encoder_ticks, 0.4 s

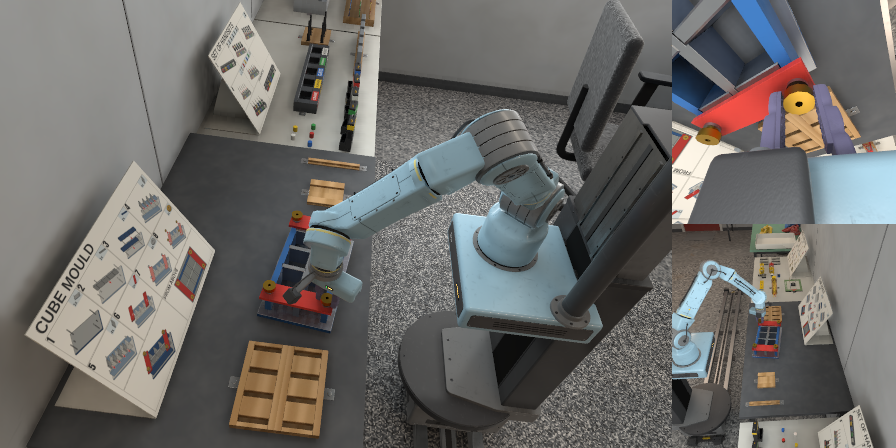R joints -51 44 -32 102 18 51 105, 512 254 94, 0 0 -100, -90 44 0, 26. Torso joints 515. Base. Camera 511 857 928, -1 -70 -71, -99 -8 10
1466,2544,1685,3211,2258,2626,3244,26,515,0,0,2048

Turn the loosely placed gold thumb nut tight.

1371,2585,1535,3236,2383,2682,3638,0,515,0,0,2048
